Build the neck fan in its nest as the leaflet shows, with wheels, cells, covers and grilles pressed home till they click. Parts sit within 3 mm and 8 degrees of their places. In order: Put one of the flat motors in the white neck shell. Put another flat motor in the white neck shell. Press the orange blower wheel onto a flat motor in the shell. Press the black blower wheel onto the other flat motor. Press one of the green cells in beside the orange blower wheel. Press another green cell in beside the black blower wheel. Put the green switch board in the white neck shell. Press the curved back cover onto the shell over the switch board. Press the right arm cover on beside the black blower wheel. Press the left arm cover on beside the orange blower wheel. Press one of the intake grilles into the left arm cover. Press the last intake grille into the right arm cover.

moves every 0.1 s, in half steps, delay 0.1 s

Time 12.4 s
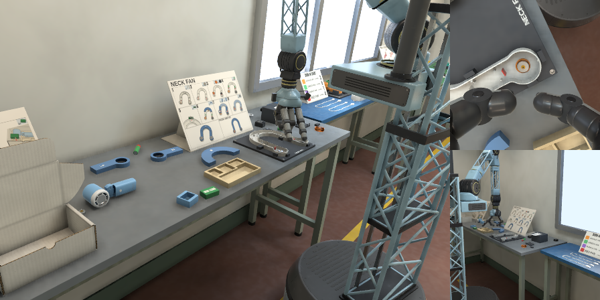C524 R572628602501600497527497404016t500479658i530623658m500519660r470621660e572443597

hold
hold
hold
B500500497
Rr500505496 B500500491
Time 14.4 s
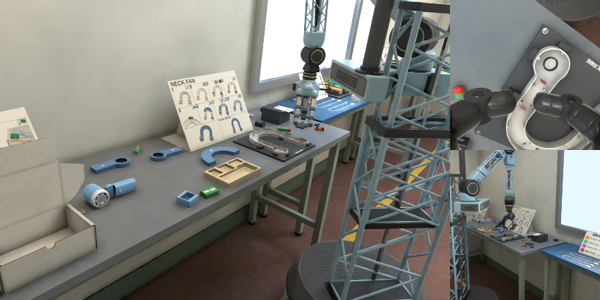C524 R605628649500600497473497404016t500479658i530625657m500519660r470625656e603443645

B500500417
B500500416
B500500416
B500500415
B500500416
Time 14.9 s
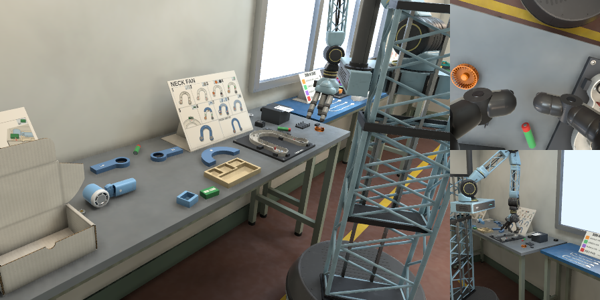C524 R632628665499600497445497416016t500479658i530625657m500519660r470625656e630443662

B500500417
B500500418
B500500420
B500500423
B500500426
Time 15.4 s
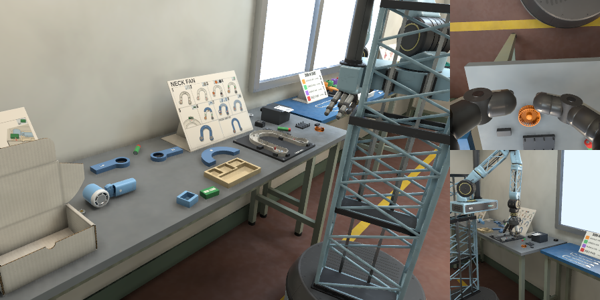C524 R663628672498600498423497436016t500479658i530625657m500519660r470625656e659443670

B500500429
B500500432
B500500437
B500500441
B500500446
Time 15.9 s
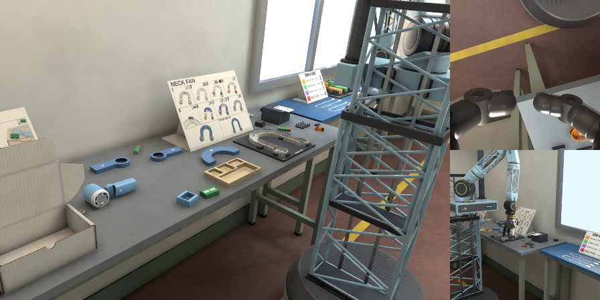C524 R688628671498600498410497456016t500479658i530625657m500519660r470625656e684443670

B500500452
R498500500 B500500458
B500500463
B500500469
B500500475
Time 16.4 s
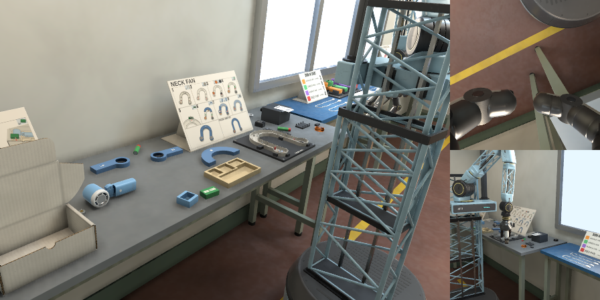C524 R703628668497600499405497470016t500479658i530625657m500519660r470625656e699443667

B500500482
R498500500 B500500489
hold
B495500501
B486500507
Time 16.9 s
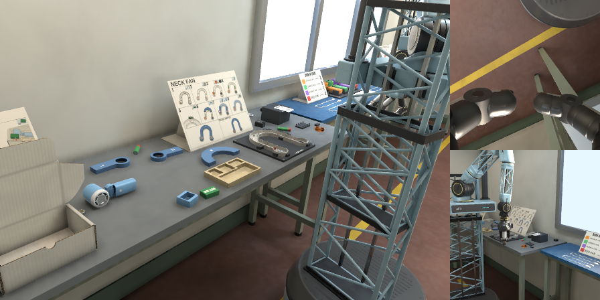C524 R706628666497600499404497473016t500479658i530625657m500519660r470625656e701443666

B474500514
B463499521
B453499527
B445498530
R498498500 B438498533
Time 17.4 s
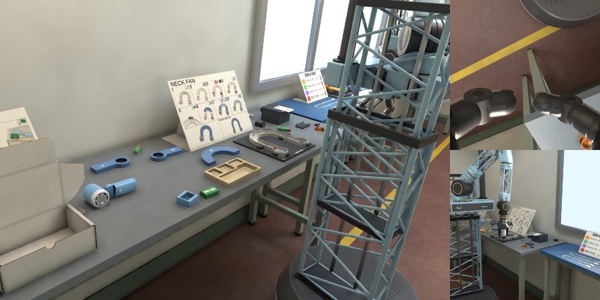C524 R682628656497600498406497466016t500479658i530625657m500519660r470625656e678443656

B433498535
B431498536
B430498538
B431498537
B434498535
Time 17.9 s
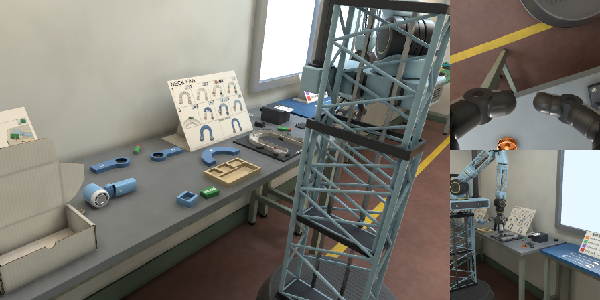C524 R642628635498600498411497454016t500479658i530625657m500519660r470625656e638443633

B440498532
B447498528
B456499523
B466499517
R504502501 B478499512
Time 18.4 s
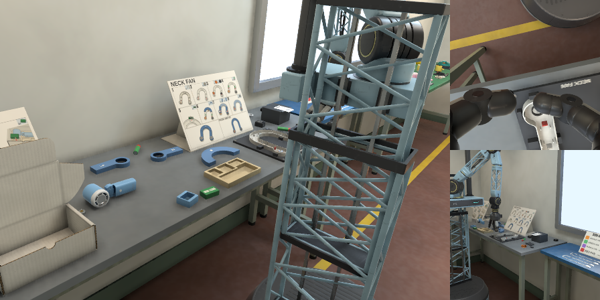C524 R616627616498600498416497446016t500479658i530625657m500519660r470625656e612443614

B489499506
B497500504
B500500508
B501500517
B501500525
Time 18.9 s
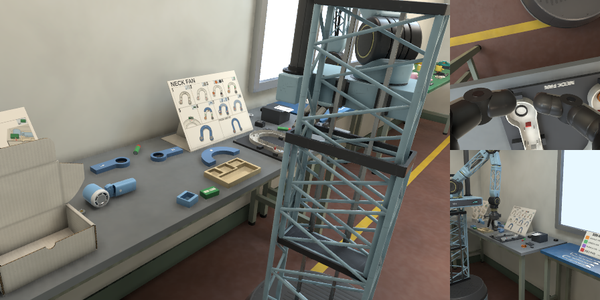C524 R611628614498600498418497443016t500479658i530625657m500519660r470625656e607443612

B501500533
R500498500 B500500539
B500500546
B500500552
B500499558
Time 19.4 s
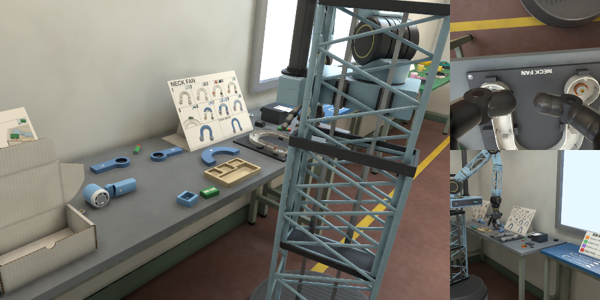C524 R595628613498600498427497431016t500479658i530625657m500519660r470625656e592443610

B500499563
R498500500 B500499568
B500499572
B500499576
R500500498 B501499579
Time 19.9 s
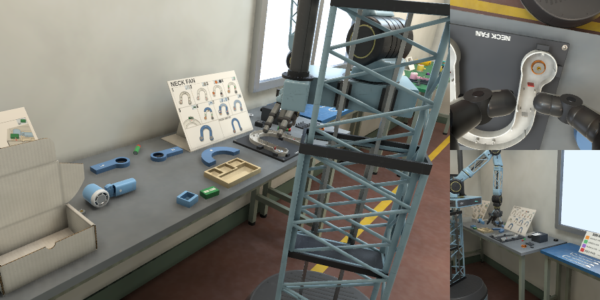C524 R570628605499600497446497416016t500479658i530625657m500519660r470625656e568443602

B501499581
B500499582
B500499583
B500499583
B501499582
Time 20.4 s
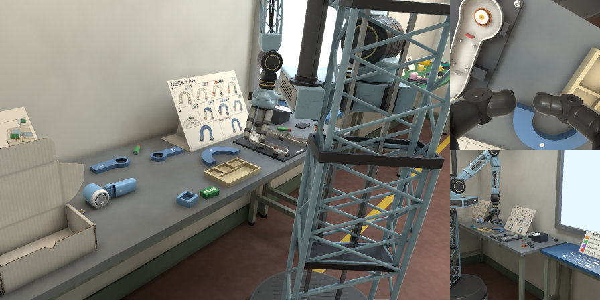C524 R543628589500600497473497404016t500479658i530625657m500519660r470625656e542443585

B501499580
B500499578
B500499576
B501499572
B501499568
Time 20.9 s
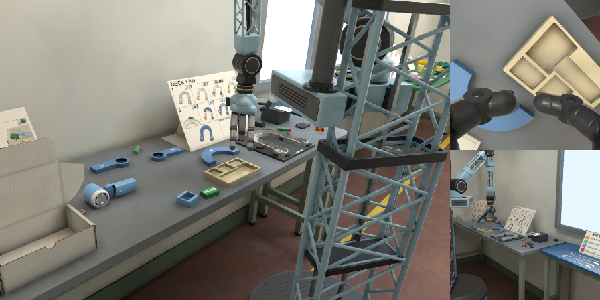C524 R524628567501600497501497400016t500479658i530625657m500519660r470625656e523443563

B500499563
B500499557
B501499551
B501499545
B501499539
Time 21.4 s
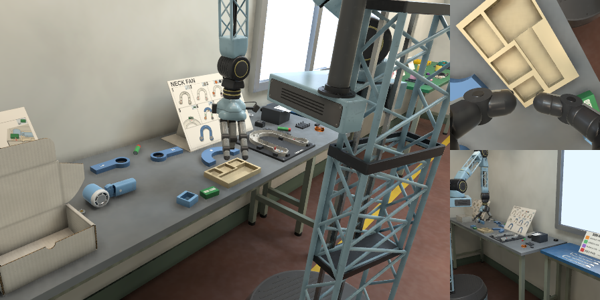C524 R514628548501600497521497402016t500479658i530625657m500519660r470625656e514443544

B501499531
R502500502 B501499524
B500499517
R502500502 B500499509
hold
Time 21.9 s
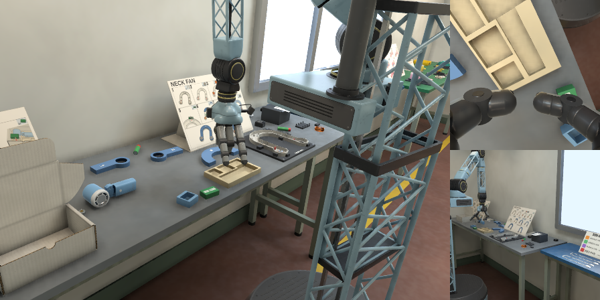C524 R511628541501600498529497404016t500479658i530625657m500519660r470625656e511443536

hold
hold
hold
R482500488500498500500t500499500m500501500 B500500500
R460500478500496502500
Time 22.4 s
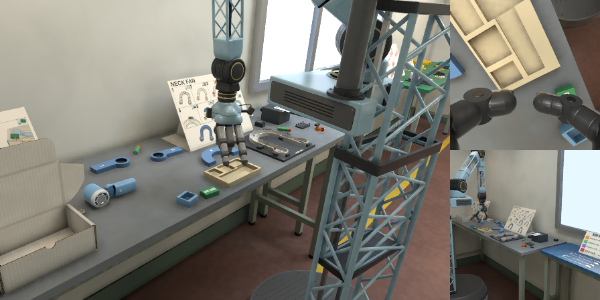C524 R510628540501600497529497404016t500479658i530625657m500519660r470625656e511443537

R431498460497488504500
R409498445497478504500
R394498438497474505500
R389498435495472507500
R387496433493472507500
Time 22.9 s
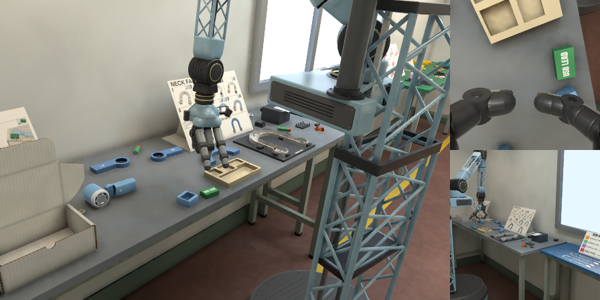C524 R487627526498600495546497411018t500478658i530625657m500520660r470625656e511446546

R387496434493470507500
R387496434493470507500
R387496433493470507500
R387498434493472507500
R386498436493472507500
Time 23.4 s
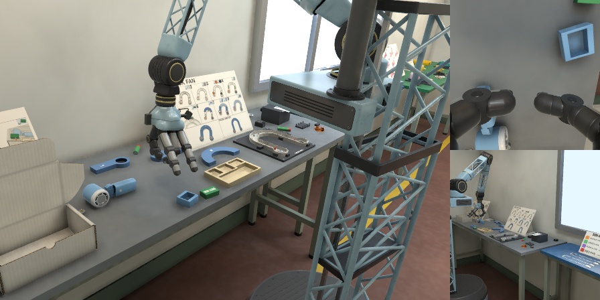C524 R457626508496599489568494427018t500478658i530625657m500520660r470625656e504460559

R387498433493472505500
R387498433493472505500
R387498434493470505500
R387498434493470505500
R393500436491474504500
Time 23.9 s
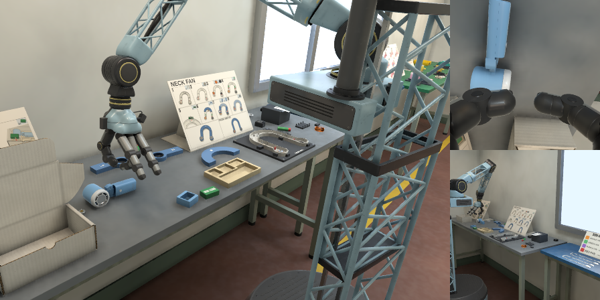C524 R428625490498598482585492448018t500478658i530625657m500520660r470625656e494481562

R402504442493478505500
R425506456495486505500
R451508470497494504500
R476504485
R495502497500500502500
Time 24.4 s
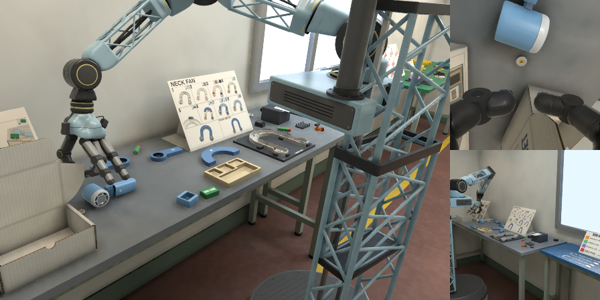C524 R411627480499598478591491459018t500478658i530625657m500520660r470625656e487496557

hold
hold
R504518503500488502500
R507538504498474502500
R508556500498464502500
